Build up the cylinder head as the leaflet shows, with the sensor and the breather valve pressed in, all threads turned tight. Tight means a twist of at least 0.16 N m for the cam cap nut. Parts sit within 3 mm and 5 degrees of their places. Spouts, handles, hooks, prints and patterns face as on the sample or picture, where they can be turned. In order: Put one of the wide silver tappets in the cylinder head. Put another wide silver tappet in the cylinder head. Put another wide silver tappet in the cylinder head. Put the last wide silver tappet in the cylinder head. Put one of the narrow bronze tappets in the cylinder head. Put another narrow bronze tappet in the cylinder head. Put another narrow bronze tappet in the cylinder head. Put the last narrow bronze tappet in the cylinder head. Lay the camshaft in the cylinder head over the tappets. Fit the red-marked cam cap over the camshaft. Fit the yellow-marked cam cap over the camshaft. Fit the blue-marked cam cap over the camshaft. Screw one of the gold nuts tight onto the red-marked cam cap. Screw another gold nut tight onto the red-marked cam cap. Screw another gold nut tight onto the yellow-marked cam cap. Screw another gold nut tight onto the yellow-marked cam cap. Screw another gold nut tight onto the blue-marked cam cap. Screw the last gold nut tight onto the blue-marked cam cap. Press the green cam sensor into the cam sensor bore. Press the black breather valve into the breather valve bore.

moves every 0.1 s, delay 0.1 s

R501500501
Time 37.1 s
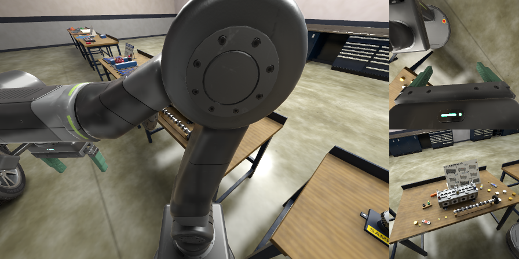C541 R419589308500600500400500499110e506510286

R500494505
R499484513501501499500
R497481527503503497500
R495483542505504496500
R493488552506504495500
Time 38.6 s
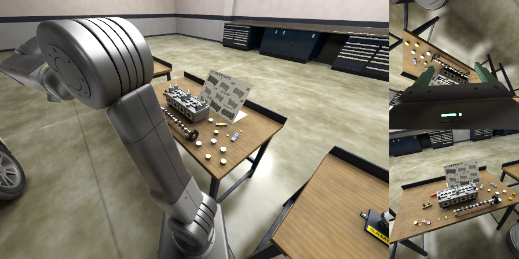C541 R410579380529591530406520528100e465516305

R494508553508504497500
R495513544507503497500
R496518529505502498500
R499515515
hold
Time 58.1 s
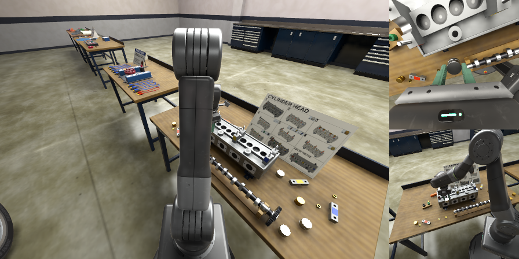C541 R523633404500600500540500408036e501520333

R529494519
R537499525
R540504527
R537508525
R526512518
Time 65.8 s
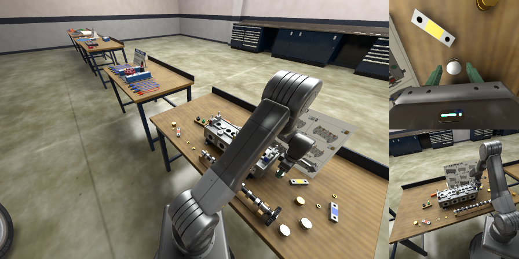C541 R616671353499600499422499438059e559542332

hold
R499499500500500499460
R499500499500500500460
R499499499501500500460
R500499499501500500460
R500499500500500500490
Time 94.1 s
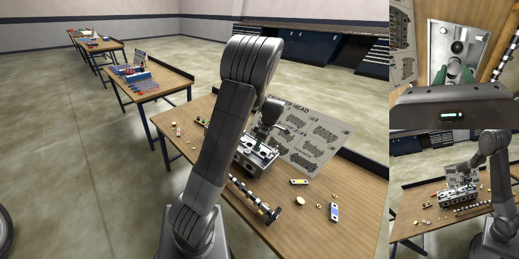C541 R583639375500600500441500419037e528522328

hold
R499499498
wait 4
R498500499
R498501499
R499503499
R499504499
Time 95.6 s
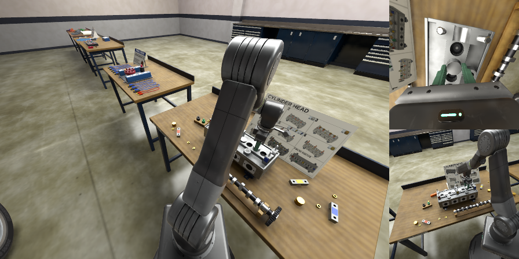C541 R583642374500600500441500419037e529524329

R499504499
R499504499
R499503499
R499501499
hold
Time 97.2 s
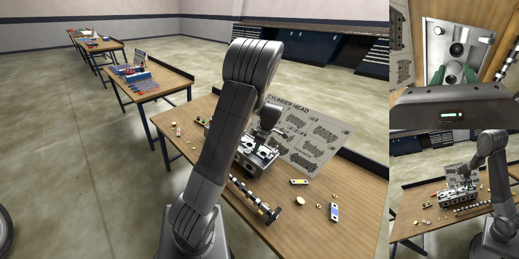C541 R583644374500600500441500419046e530524330

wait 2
R499488499
R500474499500501500500
R503461495500502500500
R506454488500502500500
R514458478500503500500
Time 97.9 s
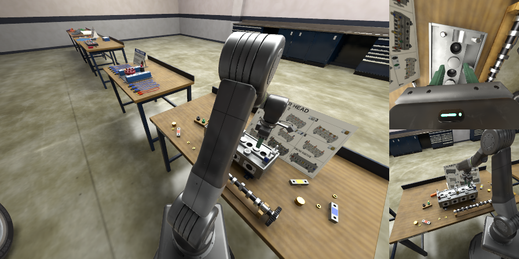C541 R585629372500600500439499421046e525519322

R521469469500504500510
R527485462500504500500
R529499459500504500500
R529510458500505500500
R529517459500505500500
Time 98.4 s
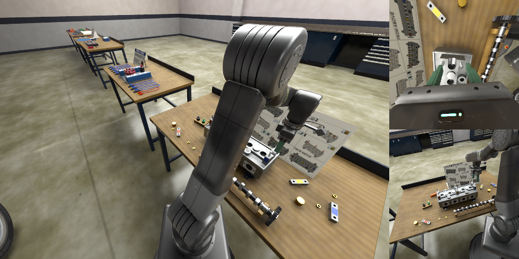C541 R599623352499600500433500426056e529518313

R528522461499505499500
R526525462499505499500
R525528464500504499500
R524531466500504499500
R522535468500504500500
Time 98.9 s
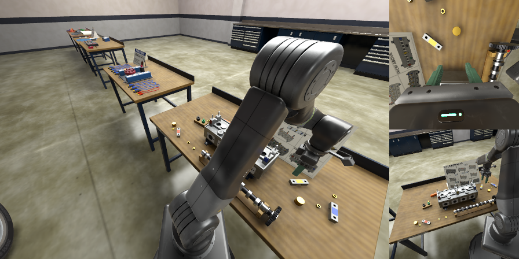C541 R614638331500600500426500432056e543523311

R521537471500504500500
R518540475499504499500
R514541479499503499500
R508535487500502499500
R504526494
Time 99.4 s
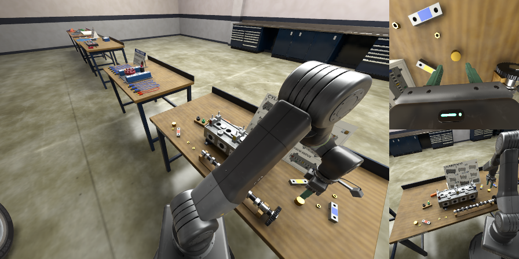C541 R623659319499600500422500437056e560533311

R500514498
R499504499500501500500
hold
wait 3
R499499501
hold
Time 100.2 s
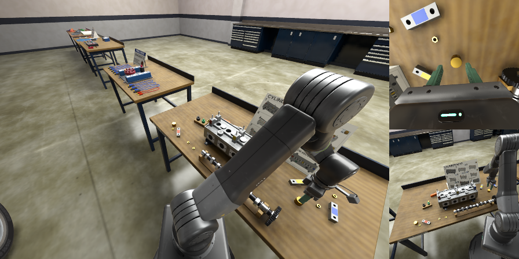C541 R623663318500600500422500438056e562535312

hold
hold
R497508498
R495517497
R496519497
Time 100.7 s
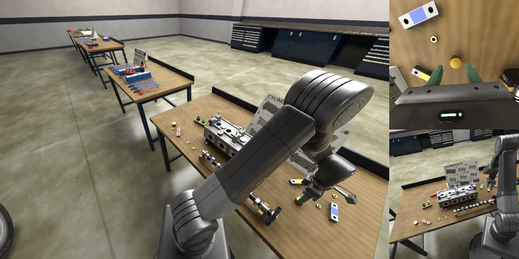C541 R622667318500600500422500438056e564536312

R498515499
R499508500
hold
hold
R499499500500500500460
R499500500500500500460
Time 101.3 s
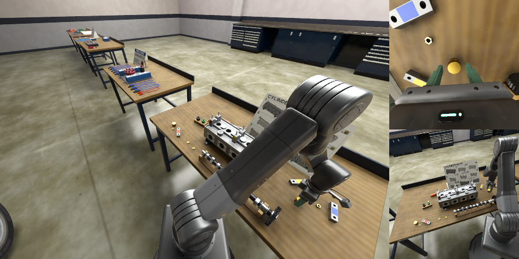C541 R622671317500600500422500438056e566539313

R500500500500500500460
hold
hold
R499499499500500499465
hold
R499499500
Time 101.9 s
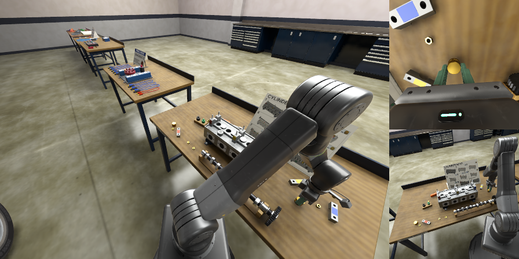C541 R622671317500600500422500438032e566539313

hold
hold
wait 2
R499486500
R498471501
R495458504
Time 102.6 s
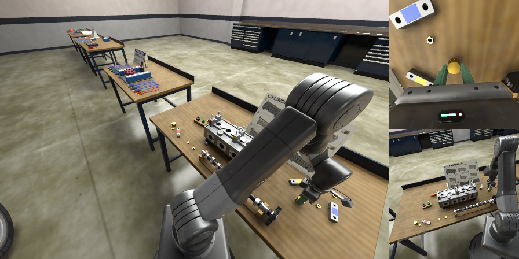C541 R622665317500600500422500438032e562535312

R492450509
R489448514
R486451518
R482455523
R478458528
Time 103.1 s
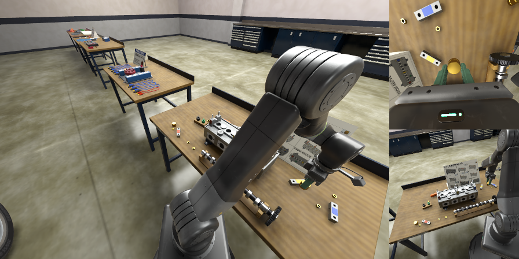C541 R616639326501600500422500438032e544523309

R475463532
R473468535
R471472537
R470475538
R470476539
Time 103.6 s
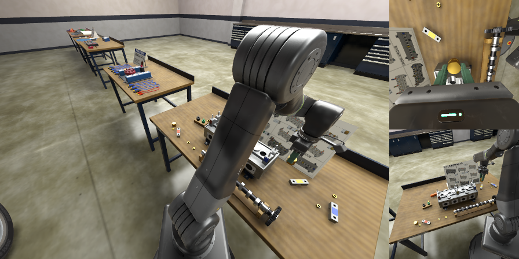C541 R601621346501600500422500438032e528517310

R470477540
R469480540
R468483540
R467487542
R467491543
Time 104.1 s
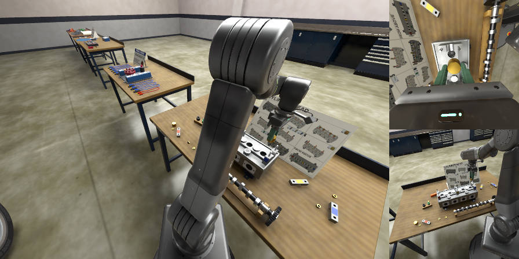C541 R584611369501600500422500438032e519515314

R467496543
R467499542
R467503542
R467507542
R467511542
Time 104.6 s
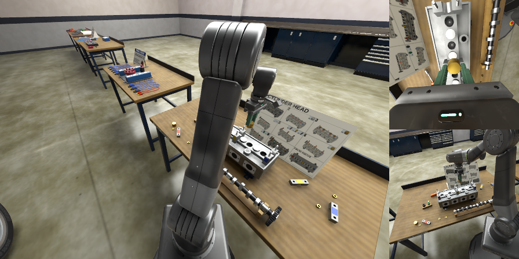C541 R567612393501600500422500438032e515518324

R468513541
R468515541
R468517540
R469519539
R471522537
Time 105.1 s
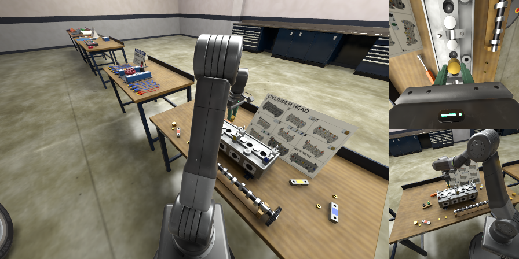C541 R550621416501600500422500438032e512525340

R473528534
R477532528
R485531518
R494525507
R498513501
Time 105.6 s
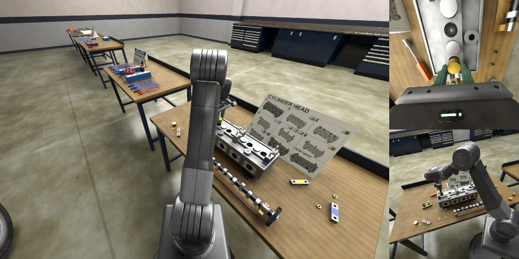C541 R540638429500600500422500438032e510534353

R499503499
hold
hold
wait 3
R501499498
hold
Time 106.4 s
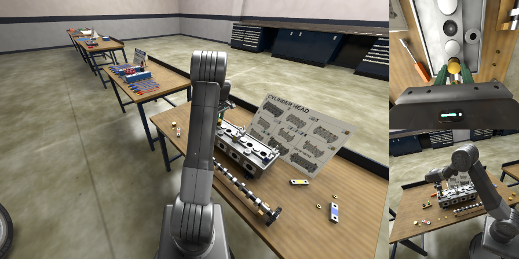C541 R540639429500600500422500438032e510534354

hold
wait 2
R499500499
R500502499
R500503499
R500504499
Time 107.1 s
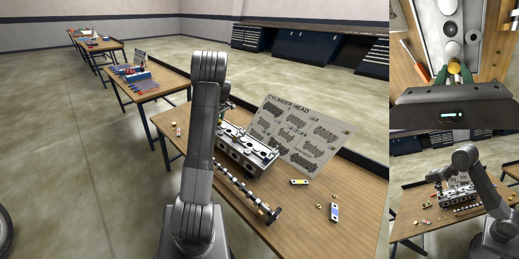C541 R540640429500600500422500438032e510535354

R499504499
R499504499
R500505499
R500504499
R500504499
